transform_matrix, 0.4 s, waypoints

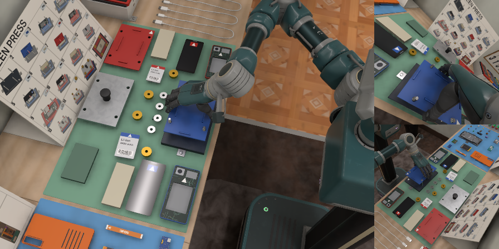R 472 -83 66, -1 -4 -100, 100 2 -1, 96, tips 16 -17 120, 21 114 119, 5 113 122, -12 113 118, -28 106 101. Base. Camera 351 498 1051, 11 -48 -87, -97 -26 2
matrix: -0.016 1.000 -0.009 0.472 0.999 0.016 -0.039 -0.083 -0.038 -0.010 -0.999 0.066; gripper: 0.096; thumb: 0.016 -0.017 0.120; index: 0.021 0.114 0.119; middle: 0.005 0.113 0.122; ring: -0.012 0.113 0.118; little: -0.028 0.106 0.101
base: 0.000 0.000 0.000

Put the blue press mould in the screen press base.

matrix: -0.016 1.000 -0.009 0.473 0.999 0.016 -0.039 -0.082 -0.039 -0.010 -0.999 0.065; thumb: 0.014 -0.002 0.123; index: 0.021 0.105 0.123; middle: 0.004 0.107 0.123; ring: -0.012 0.106 0.120
